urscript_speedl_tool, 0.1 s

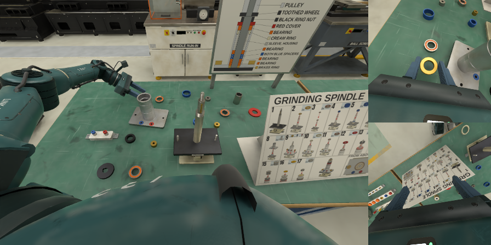R 388 112 188, 0 100 0, -97 0 26, 110. L -209 454 567, 74 67 6, 9 -1 -100, 44. Base. Head 15 50. Camera 503, 0 77 64, 100 0 0

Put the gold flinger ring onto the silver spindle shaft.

speedl(in_tool([0.000, 0.000, 0.000, 0.00, 0.00, 0.00]), a=5) # right
rq_move(0) # right
speedl(in_tool([0.182, 0.056, -0.139, -0.06, -0.02, 0.07]), a=5) # left
rq_move(173) # left
set_base([0.000, 0.000, 0.00])
set_head([0.00, 0.00])
